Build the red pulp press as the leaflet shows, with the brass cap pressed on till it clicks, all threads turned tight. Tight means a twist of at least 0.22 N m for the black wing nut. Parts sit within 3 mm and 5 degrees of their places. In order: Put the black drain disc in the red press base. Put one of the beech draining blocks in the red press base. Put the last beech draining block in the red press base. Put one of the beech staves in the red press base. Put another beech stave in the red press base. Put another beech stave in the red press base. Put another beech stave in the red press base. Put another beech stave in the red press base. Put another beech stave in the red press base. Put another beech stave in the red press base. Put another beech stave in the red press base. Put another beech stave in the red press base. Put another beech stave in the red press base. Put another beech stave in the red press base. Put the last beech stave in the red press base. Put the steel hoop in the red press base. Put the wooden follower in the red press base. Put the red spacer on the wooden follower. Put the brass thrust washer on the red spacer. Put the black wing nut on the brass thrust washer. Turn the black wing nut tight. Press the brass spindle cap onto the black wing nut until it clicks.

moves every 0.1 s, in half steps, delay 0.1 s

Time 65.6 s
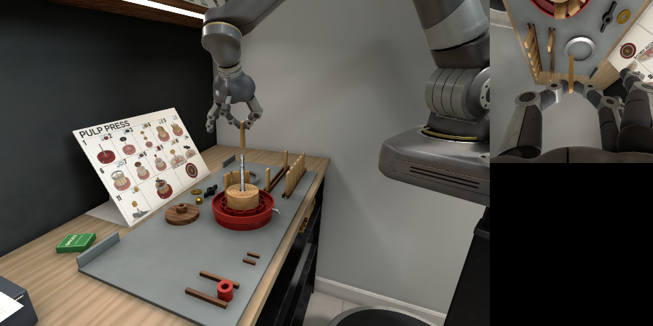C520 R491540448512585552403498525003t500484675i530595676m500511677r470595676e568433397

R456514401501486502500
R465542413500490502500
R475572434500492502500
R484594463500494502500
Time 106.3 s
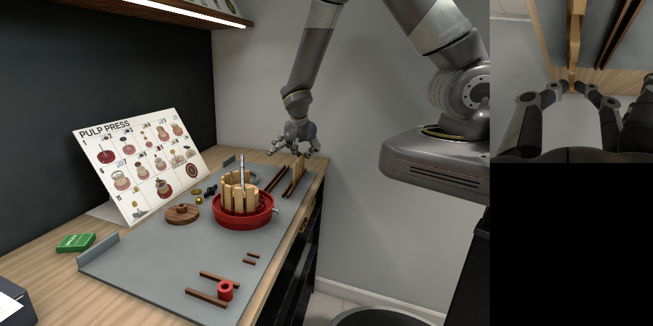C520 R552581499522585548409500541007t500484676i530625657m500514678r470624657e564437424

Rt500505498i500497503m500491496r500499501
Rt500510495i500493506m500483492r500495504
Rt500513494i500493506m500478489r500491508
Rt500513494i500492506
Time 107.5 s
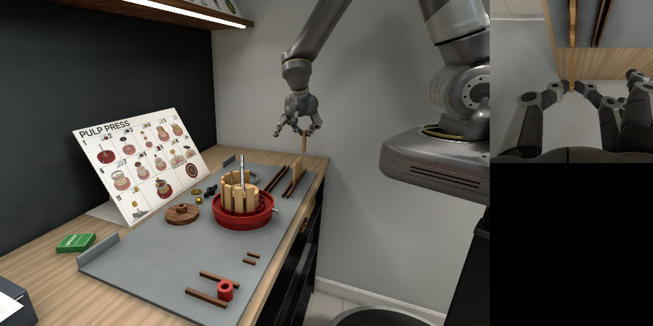C520 R552556497525585547412499548003t500486675i530603673m500512677r470606671e583425420

R474442436500570500500
R470470427500576498500
R472490427500578498500i500498501r500496502
R474504430500580498500
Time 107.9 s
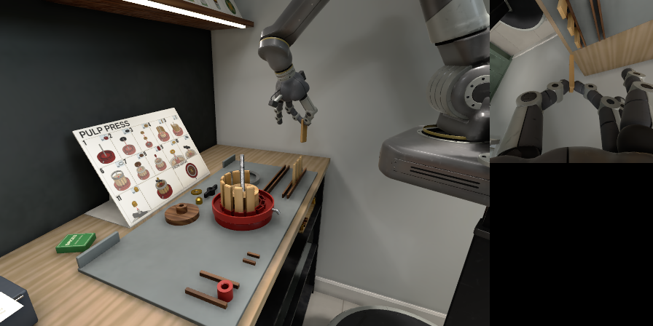C520 R547545481546585526454498589003t500486675i530598675m500512677r470600674e579427417

R474512430498580500500i500497501r500496502
R472516429498578500500
R471516431500578500500
R471516433500580500500
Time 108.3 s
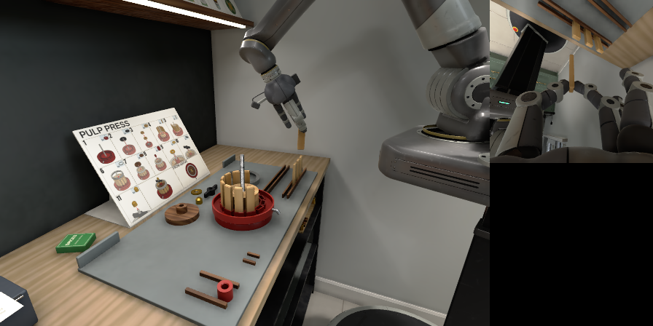C520 R542547467553585500503498600003t500486675i530595676m500512677r470596676e571431419

R470516435500580500500
R467516439500578500500
R465516438500578500500
R464516438498580500500
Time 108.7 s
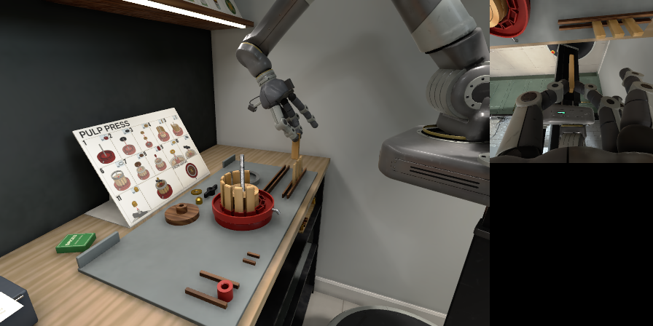C520 R534550452544585471559497581003t500486675i530595676m500512677r470596676e567434420

R462516437498580500500e499500487
R461514439500578500500
R459514441500578500500
R457514440500580500500
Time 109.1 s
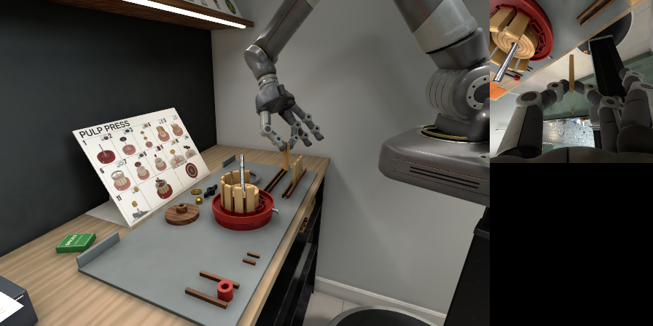C520 R524553436517585450596497527003t500486675i530595676m500512677r470596676e567434417

R454516442500580500500
R454516442500578500500
R455516440500578500500
R457528440500576500500
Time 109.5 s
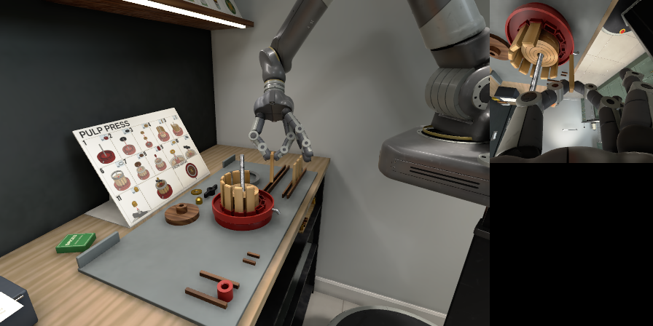C520 R513557423486584448595496469003t500486675i530595676m500512677r470596676e573429409

R464542446500568500500
R477550468500544498500
R491546487502522499500
R498530500502508500500
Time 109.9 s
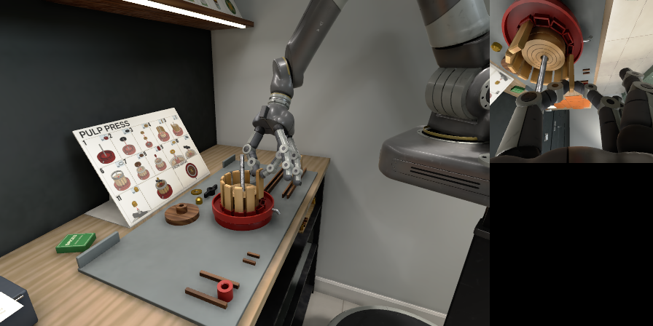C520 R507565415471585455580495440003t500486675i530595676m500512677r470596676e573429404

hold
hold
hold
hold
hold
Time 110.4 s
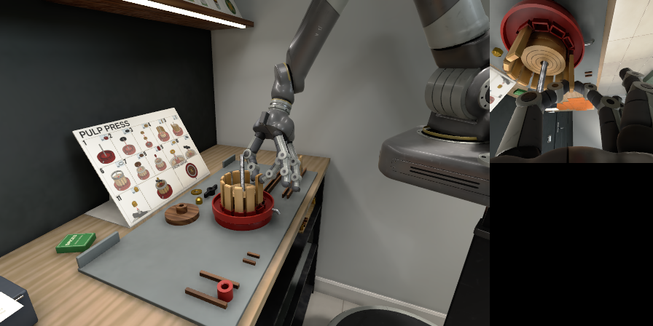C520 R507567415470585456578496438003t500486675i530595676m500512677r470596676e571431404

hold
R502500499
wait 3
R498504500
R498508501
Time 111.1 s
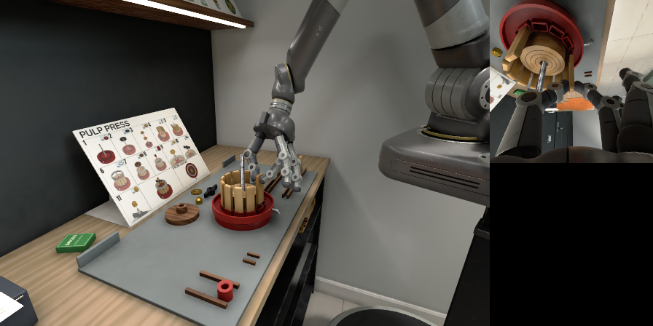C520 R507567415470585456578496438003t500486675i530595676m500512677r470596676e572430404

R498512501
R500514500
R500516500
R500516500
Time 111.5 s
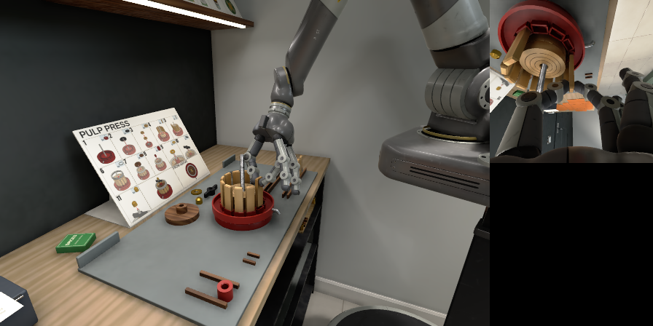C520 R507570415470585456578496438003t500486675i530595676m500512677r470596676e568432404

R500516500
R500516500
hold
hold
